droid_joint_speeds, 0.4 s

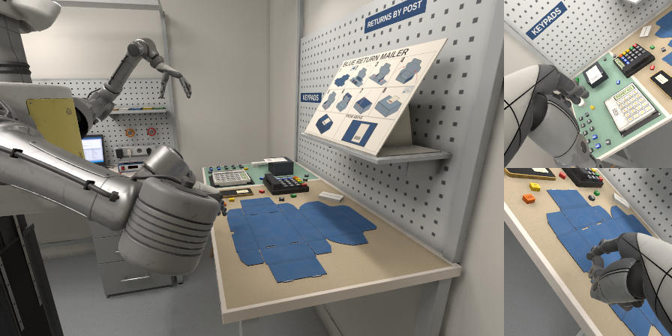R joints 63 43 -88 139 23 -84 90, 464 -16 60, 0 0 -100, 91 41 0, 0, tips 28 88 101, 31 120 131, 6 44 73, -11 40 66. L joints -27 87 74 120 100 -98 23, 369 565 426, 0 0 -100, -100 0 0, 104, tips 9 10 133, 25 -112 135, 7 -113 135, -11 -113 131. Torso joints 730. Base. Camera 453 -728 425, 20 94 -28, 98 -21 -2

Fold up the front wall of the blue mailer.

[0.00, 0.00, 0.00, 0.00, 0.00, 0.00, 0.00, 1.00, -0.003, -0.004, 0.004, 0.000, 0.000, 0.000, 0.000, 0.000, 0.000, 0.000, 0.000, 0.000, 0.00, 0.00, 0.00, 0.00, 0.00, 0.00, 0.00, 0.03, 0.000, 0.000, 0.000, -0.006, 0.000, 0.000, -0.001, 0.044, -0.007, -0.001, 0.029, 0.000, 0.000, 0.000, 0.000, 0.000]
